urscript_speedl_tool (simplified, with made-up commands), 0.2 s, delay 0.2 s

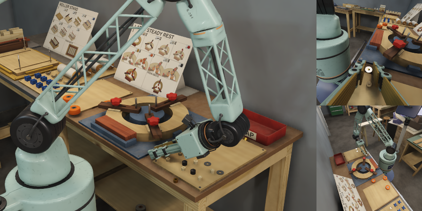R -6 801 1313, -66 55 52, 62 -1 79, 24. Camera 827, 0 43 90, 100 1 0

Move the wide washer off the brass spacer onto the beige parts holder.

speedl(in_tool([0.083, 0.001, -0.054, 0.00, 0.00, 0.00]), a=5)
rq_move(224)
